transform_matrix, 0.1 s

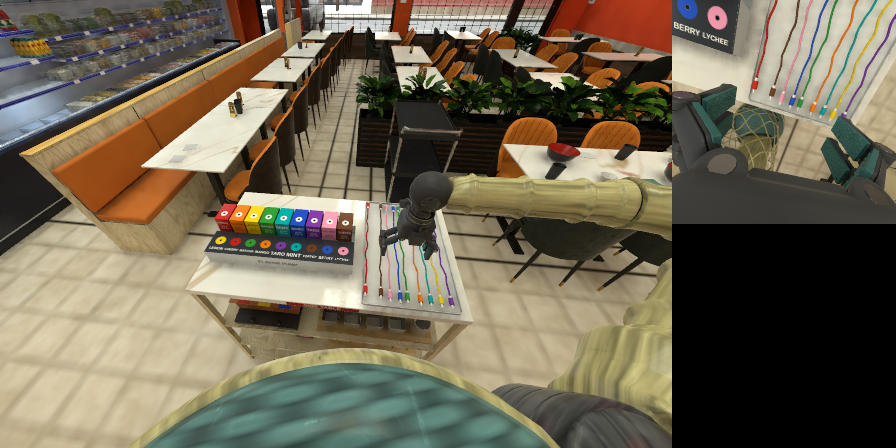R 505 -293 1137, 7 2 -100, -28 -96 -4, 112. Base. Head -11 46. Camera 129 -17 1686, 68 -14 -72, -19 -98 0
matrix: 0.956 -0.285 0.071 0.505 -0.287 -0.958 0.018 -0.293 0.063 -0.038 -0.997 1.137; gripper: 0.112
base: 0.000 0.000 0.000
head: -0.196 0.801

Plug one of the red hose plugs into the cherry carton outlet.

matrix: 0.956 -0.295 0.015 0.490 -0.295 -0.956 0.003 -0.297 0.013 -0.007 -1.000 1.135
